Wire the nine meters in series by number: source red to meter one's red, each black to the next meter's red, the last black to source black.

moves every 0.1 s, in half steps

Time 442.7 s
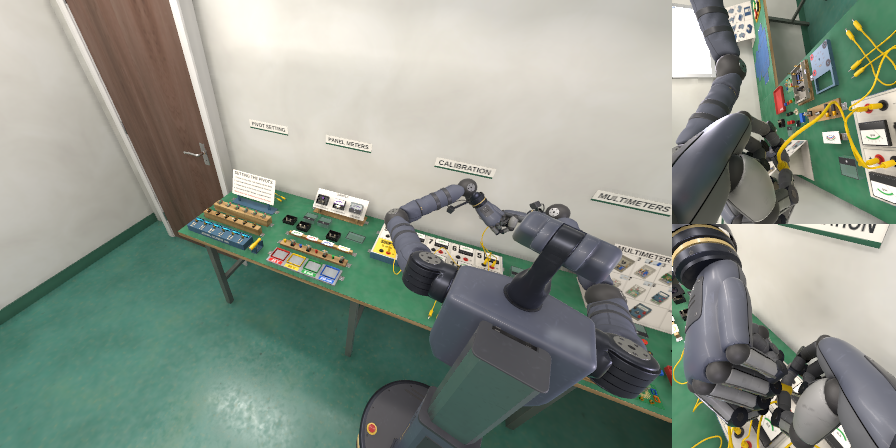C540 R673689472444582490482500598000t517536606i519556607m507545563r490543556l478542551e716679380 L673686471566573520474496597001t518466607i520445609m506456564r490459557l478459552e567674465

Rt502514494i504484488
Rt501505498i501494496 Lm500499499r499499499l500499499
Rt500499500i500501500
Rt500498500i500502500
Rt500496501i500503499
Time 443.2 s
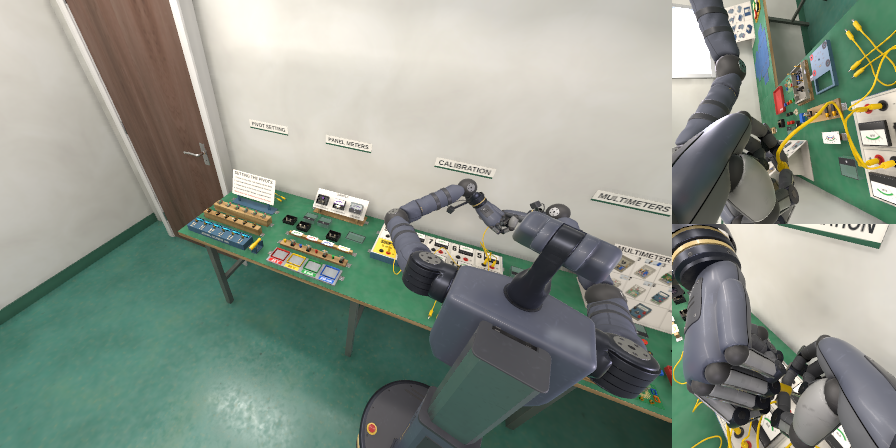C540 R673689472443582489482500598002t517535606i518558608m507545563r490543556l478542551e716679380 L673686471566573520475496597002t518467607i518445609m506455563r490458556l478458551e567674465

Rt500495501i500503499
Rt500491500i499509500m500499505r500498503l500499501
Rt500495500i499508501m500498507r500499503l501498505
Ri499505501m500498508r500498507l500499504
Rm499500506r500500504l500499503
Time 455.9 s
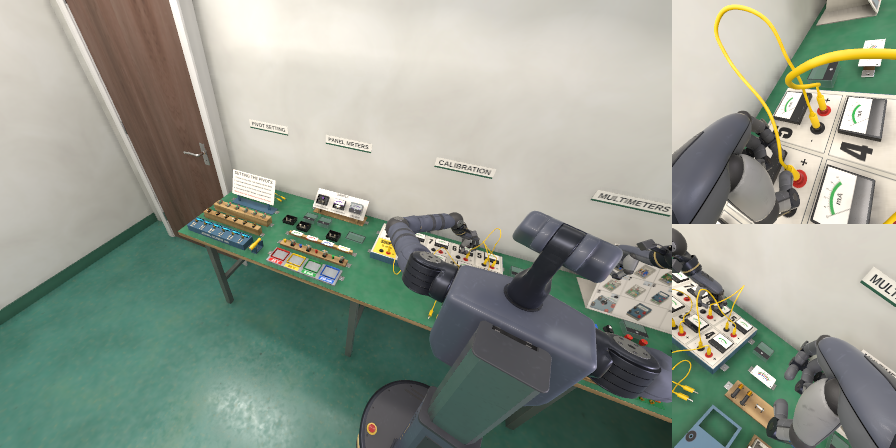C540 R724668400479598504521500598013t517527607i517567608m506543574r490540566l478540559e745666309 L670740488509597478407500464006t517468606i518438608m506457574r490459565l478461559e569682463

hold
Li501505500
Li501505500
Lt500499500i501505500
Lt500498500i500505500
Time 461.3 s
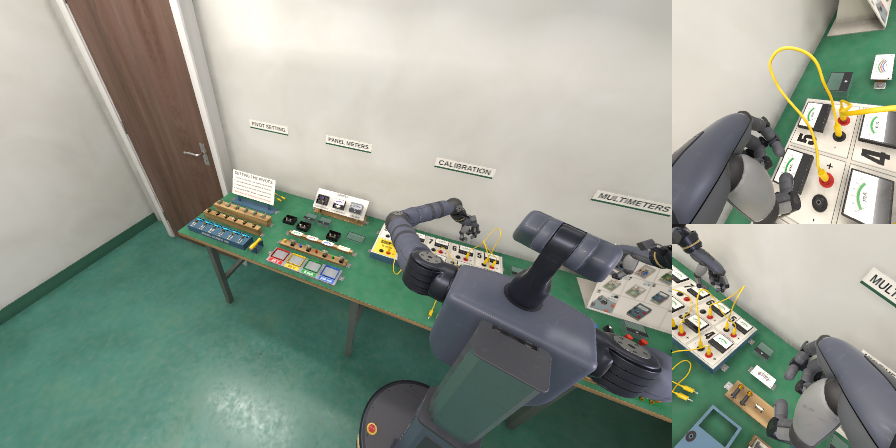C540 R724668400479598504521500598013t517527607i517567608m506543574r490540566l478540559e745666309 L667723496509597478407500464010t517471606i519435608m506456572r490459563l478460556e568676464

L485396508500498500500r500500502e481448509
L479396497500494500500m500500501r500500502
L473398488500490500500l501500502
L467402480501490501500r500501501
L462404476500490503500r500501501
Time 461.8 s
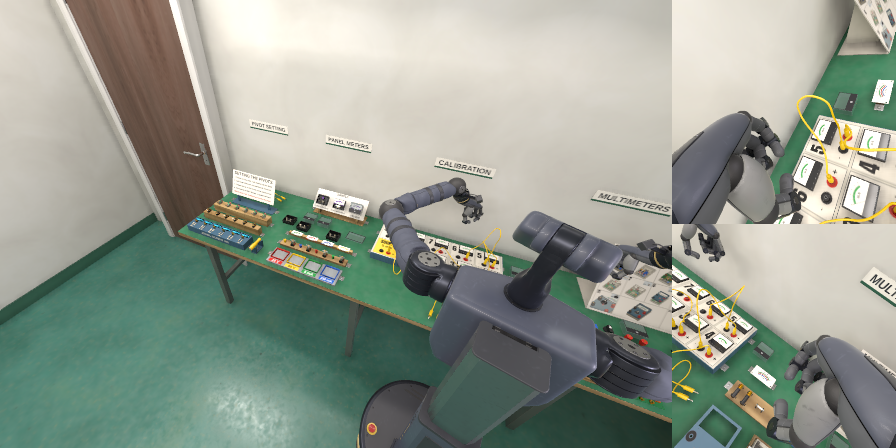C540 R724668400479598504521500598013t517527607i517567608m506543574r490540566l478540559e745666309 L660696493510597480409501457011t517472606i518435608m506456574r490459566l479460559e560664466

L452414469499490501500
L442428463500490500500e439464490
L430442455501492501500
L421450450501492501500
L416456447499492501500
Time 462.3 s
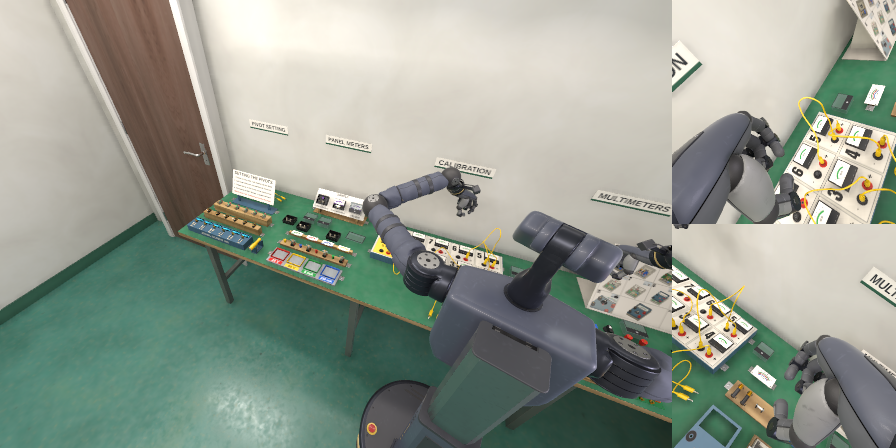C540 R724668400479598504521500598013t517527607i517567608m506543574r490540566l478540559e745666309 L642679482511598482414501449011t517472606i518435608m506456574r490460566l479460559e543655462

L417456446499492501500
L420458448499494501500
L427462452499496501500
L445470463499496501500
L464480477
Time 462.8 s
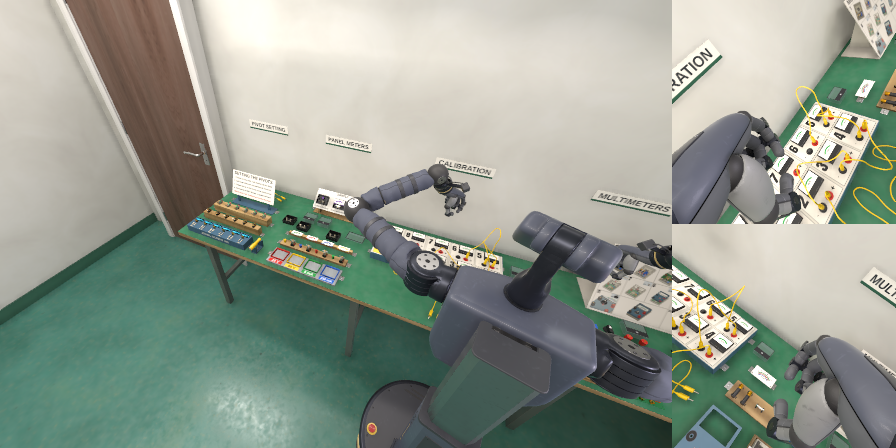C540 R724668400479598504521500598013t517527607i517567608m506543574r490540566l478540559e745666309 L624669470512598483417500445011t517472606i518435608m506456574r490460566l479460559e526653453

L483490489
hold
L501500501500500500500
hold
L503502500
L509510505500502500500
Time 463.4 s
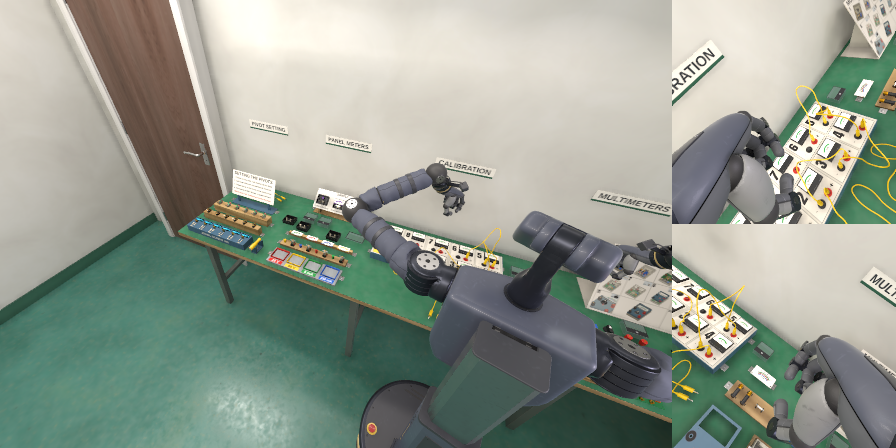C540 R724668400479598504521500598013t517527607i517567608m506543574r490540566l478540559e745666309 L623668470512598483417500445011t517472606i518435608m506456574r490460566l479460559e524653452

L522520515500504500500
L541536527500506500500
L557550536500508500500e542508525
L565560541500508500500e552510529
L568560544500508500500
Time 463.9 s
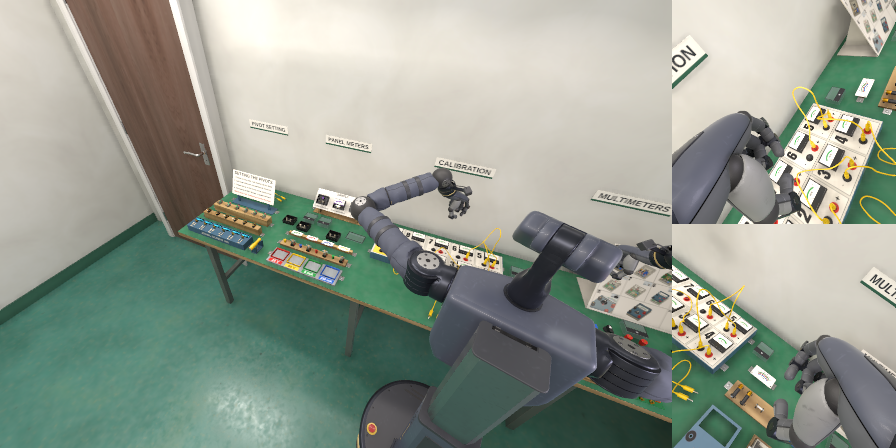C540 R724668400479598504521500598013t517527607i517567608m506543574r490540566l478540559e745666309 L634678477511598482414500450011t517472606i518435608m506456574r490460566l479460559e533655458

L570562542500510500500
L570562542501510499500
L570562545501510499500
L570562545503510500500
L568564544503510500500
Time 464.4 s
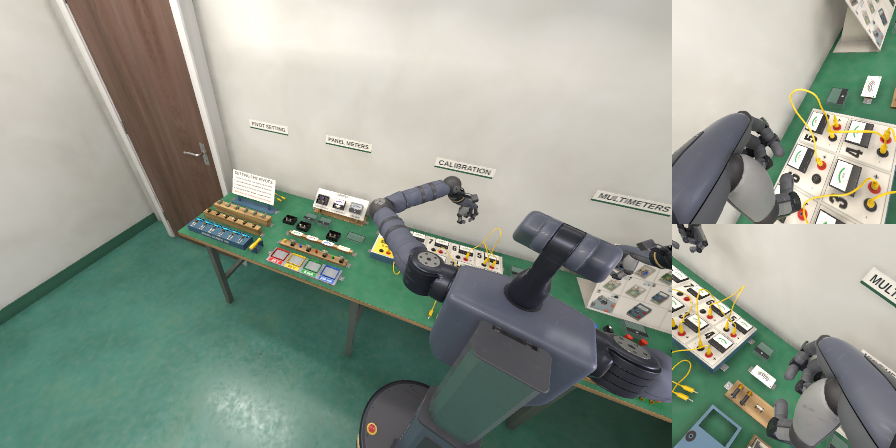C540 R724668400480598504521500598013t517527607i517567608m506543574r490540566l478540559e745666309 L651693487509598480410499457011t517472606i518435608m506456574r490460566l479460559e552662464

L568564541501508499500e574524511
L558568534501506499500e567524507
L546576523501506499500e551530501
L529586507
L515594495
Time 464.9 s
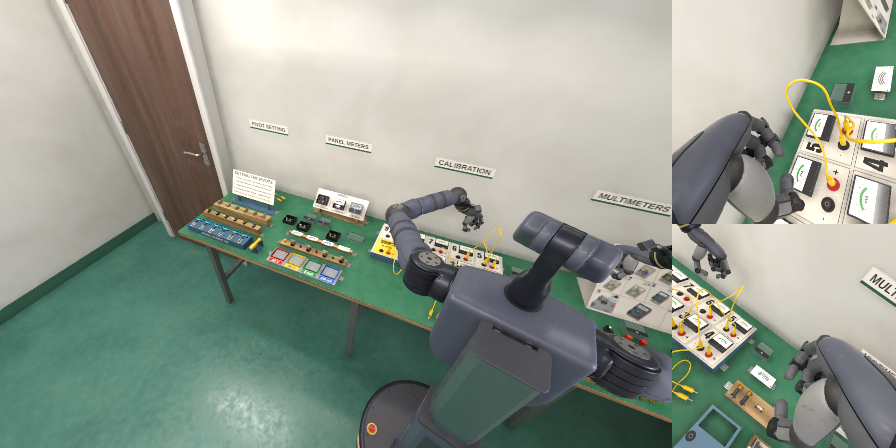C540 R725668400479598504521500598013t517527607i517567608m506543574r490540566l478540559e745666309 L667715496507598480407500464011t517472606i518435608m506456574r490460566l479460559e567670466

L508596488
L506592484
L506576481
L508558480
L506534484
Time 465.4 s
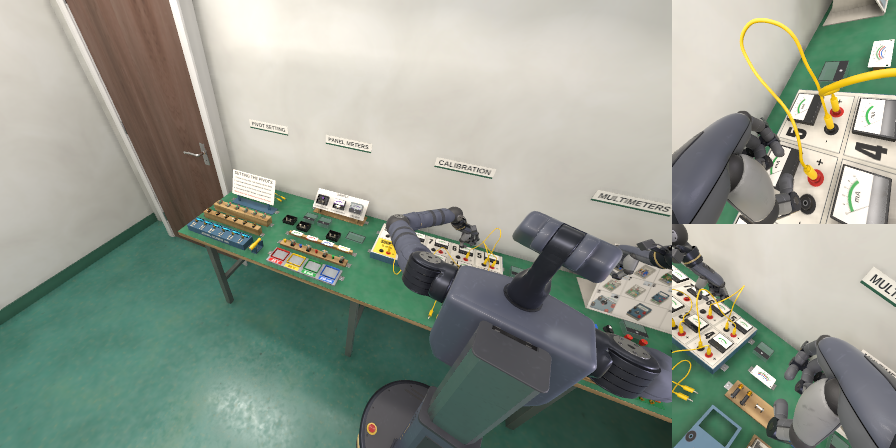C540 R724668400479598504521500598013t517527607i517567608m506543574r490540566l478540559e745666309 L669735492508598480407500464011t517472606i518435608m506456574r490460566l479460559e569680463

L504516490
L500506494
hold
hold
L500498500
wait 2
Lt501497500i500503500
Lt501498499i500502499r500500499
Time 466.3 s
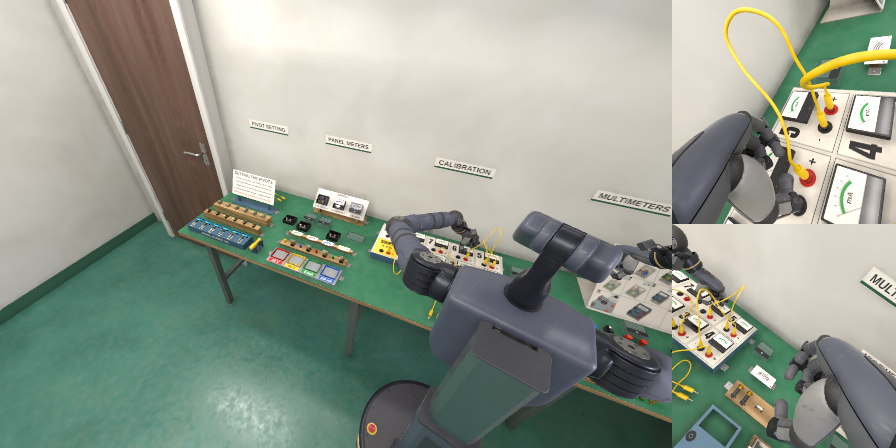C540 R724668400479598504521500598013t517527607i517567608m506543574r490540566l478540559e745666309 L669739490508598481407500464010t517471606i518435608m506456574r490460566l479460559e569681463

Lt500498500i500502500r500500499
Lt500498499i500502499
Lt500499500i500501500r500500501
L501502496t500498499i500503499r500499500
L501504490t500500501i500500501r500500501
L502504486t500501501l500501500e499494501
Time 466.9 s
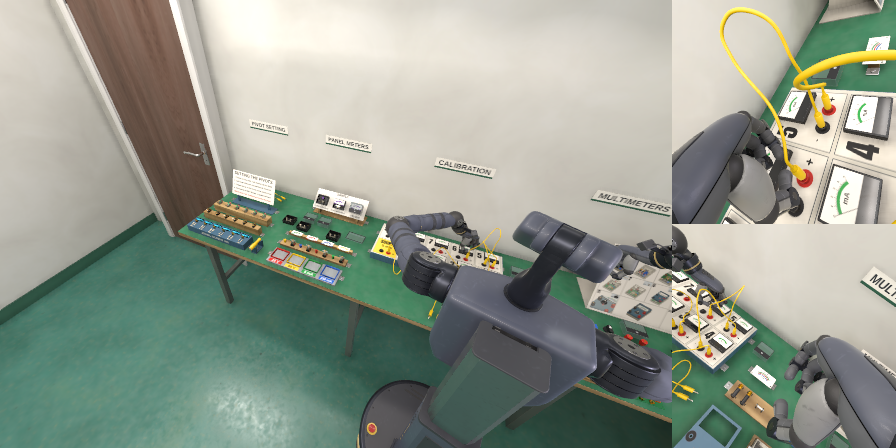C540 R724668400479598504521500598013t517527607i517567608m506543574r490540566l478540559e745666309 L670739489508598481407500464005t518468605i518439607m507456574r490459566l479460559e569681463

L501502487501502501500
L501500493i500499500
L500502497499500501500
hold
Lt500495500i500505500
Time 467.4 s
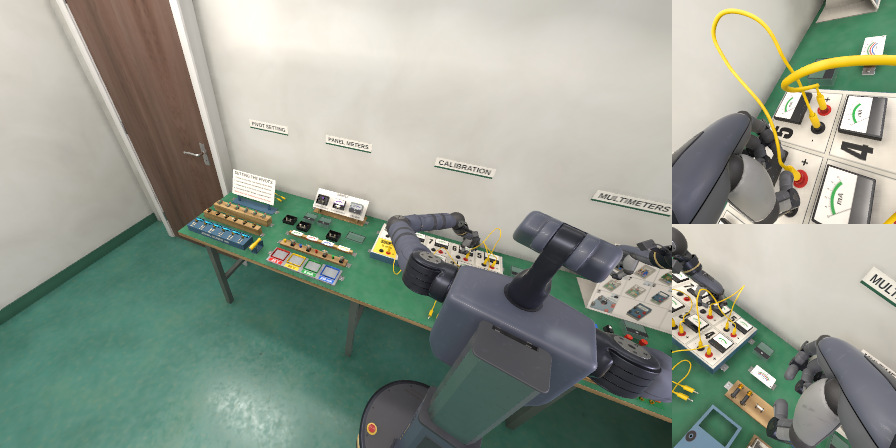C540 R724668400479598504521500598013t517527607i517567608m506543574r490540566l478540559e745666309 L670740488507598480407499464007t518469607i518437608m506456574r490460566l479461559e569680463

hold
Li501505500
Lt500498500i501505500
Li501505500
Lt500499500i500505500
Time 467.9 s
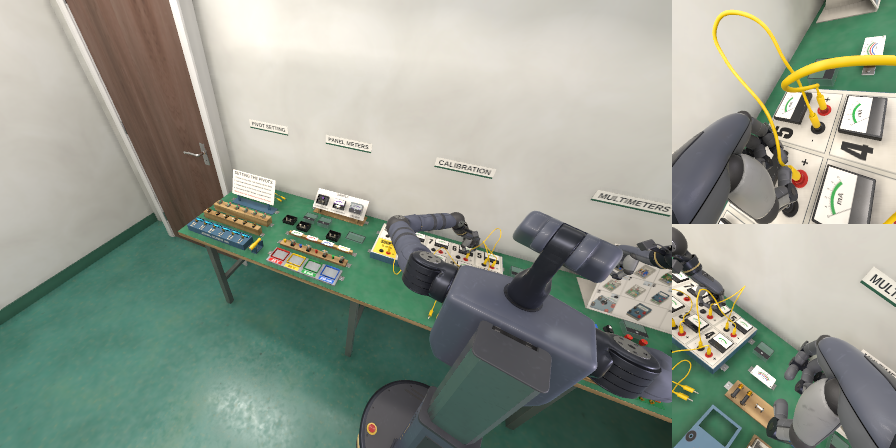C540 R724668400479598504521500598013t517527607i517567608m506543574r490540566l478540559e745666309 L670739488507598480407499464000t518464607i519445608m507456574r490460566l479461559e569680463

Lt500498500i500505499
Lt500497500i501505499
Lt500496500i501505499
Lt500495499i500501499
Lt500497498i500504497r500500499
Lt500494496i501507495m500500497r500500497l500499498
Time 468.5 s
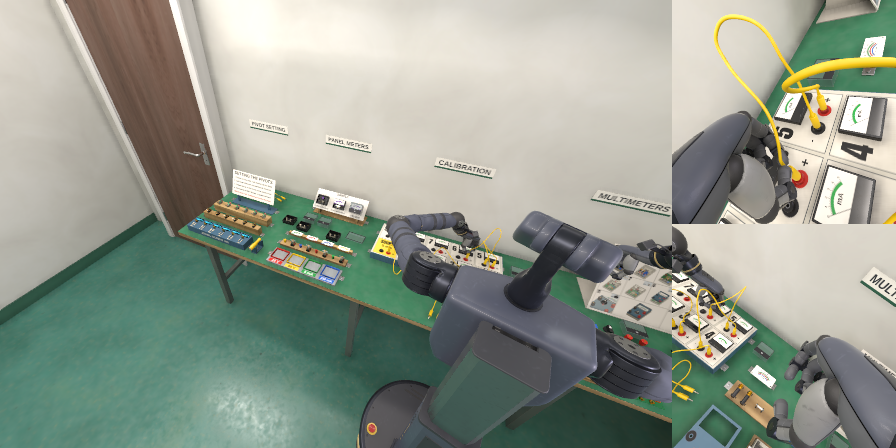C540 R724668400479598504521500598013t517527607i517567608m506543574r490540566l478540559e745666309 L670739488507598480407500464000t518462607i519447609m507456574r490460566l479461559e569680463

Lt501491495i502510494l501500497
Lt501491495m500500497r500500497l501499497
Lm500500497r500500497l501499497
Lm500500497r500500497
Lm500500497r500500497l500500498
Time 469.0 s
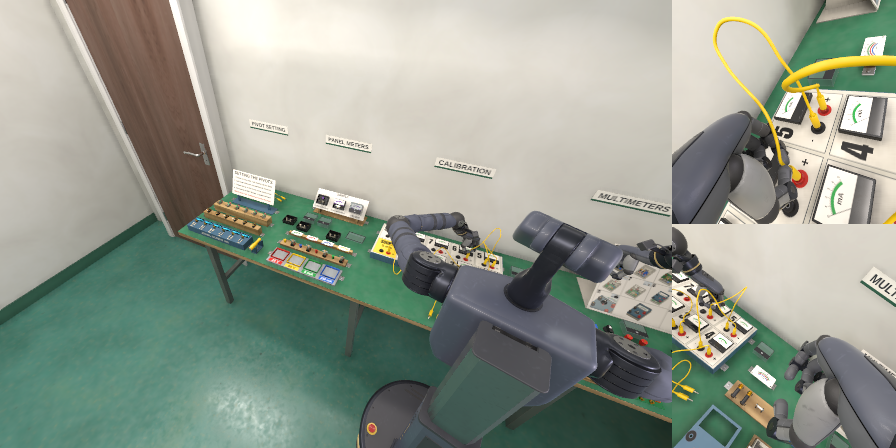C540 R724668400479598504521500598013t517527607i517567608m506543574r490540566l478540559e745666309 L670739488507598480407499464000t518463607i520447609m507456569r490460562l479460555e569680463

Lm500500497r500500497l500500498
hold
L499504499m500500497r500499497l500499498
L500510497
L500516497m500500497l500499498
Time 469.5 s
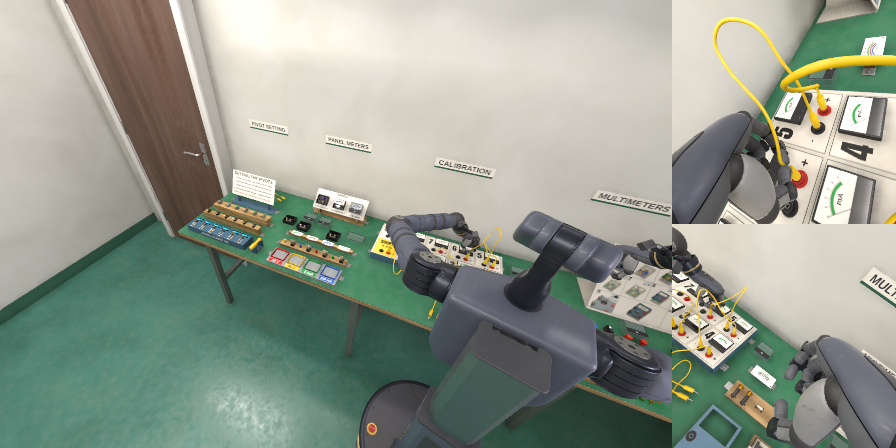C540 R724668400479598504521500598013t517527607i517567608m506543574r490540566l478540559e745666309 L670740487508598481407500464000t518463606i520447608m507456565r490459557l478459552e569681463

L500522497
L499526499m500499498r499499499l500499499
L499530499
L497536497
L498534496r500498499
